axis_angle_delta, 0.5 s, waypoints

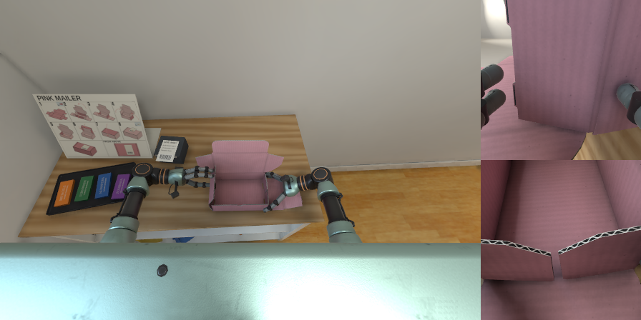R 397 -102 34, 1 86 -50, 100 -1 0, 126, tips 0 -84 141, 12 76 145, -12 74 146. L 411 125 117, 2 -98 -21, -1 21 -98, 94, tips 0 56 145, 12 -55 147, -12 -55 147. Base. Head 0 60. Camera 118 1 770, 50 0 -86, 0 -100 0

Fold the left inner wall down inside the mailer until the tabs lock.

right position: 0.0 0.1 -0.3; rotation: -0.13 0.99 0.02 0.9; thumb: 0.0 2.4 0.9; index: 0.0 -1.1 0.4; middle: 0.0 -3.1 0.7
left position: 0.1 -0.4 -1.3; rotation: 1.00 0.08 -0.02 1.9; gripper: 6.1; thumb: 0.0 -1.3 0.1; index: 0.0 2.1 0.0; middle: 0.0 2.1 0.0
base: 0.0 0.0 0.0
